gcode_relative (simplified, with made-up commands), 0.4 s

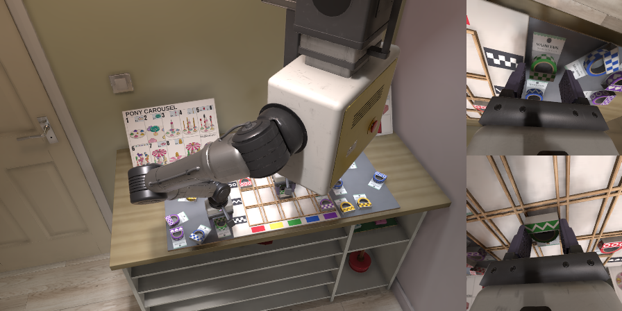R 210 -160 56, 0 0 -100, 64 77 0, 50. L 317 111 50, 0 0 -100, 57 82 0, 61. Base. Camera -315 715 1183, 49 -54 -68, -77 -64 -5

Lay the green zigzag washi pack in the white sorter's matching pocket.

T1 G91 G1 X-0.3 Y-0.4 Z-15.6 A0.1 B-0.2 C0.2 S49.8
T2 G91 G1 X0.0 Y0.1 Z-15.8 A0.1 B-0.2 C0.2 S60.8
